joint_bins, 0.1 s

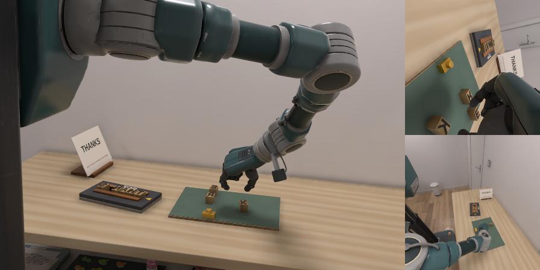R joints 77 63 -116 79 -19 33 33, 552 -298 923, 54 6 -84, -13 99 -1, 23, tips 15 21 124, 15 73 125, 6 44 74, -10 40 66, -22 39 59. Torso joints 845. Base. Camera -622 -398 1363, 95 16 -25, 18 -98 5

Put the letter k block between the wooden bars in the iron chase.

126 127 130 122 129 134 124 60 128 128 128 128 128 128 128 128 128 128 128 128 128 128 128 128 128 128 128
